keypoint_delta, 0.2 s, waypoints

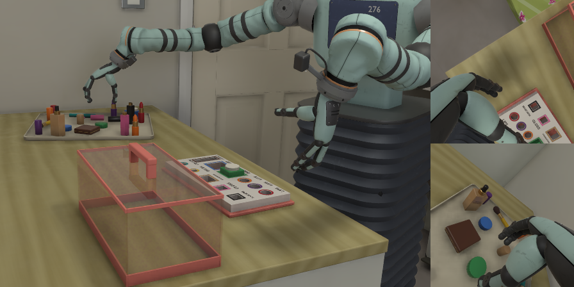R -328 302 1523, 1 100 0, -100 0 -5, 60, tips 13 3 105, 20 76 105, 5 76 105. L 136 229 862, -60 49 64, -34 -87 35, 81, tips 13 10 103, 18 -89 104, 3 -90 105. Base. Camera 1195, 1 27 96, 100 -4 0

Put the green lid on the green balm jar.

R492504510504501500495500500t500500500i500500500m500500500 L500500500 B500500500
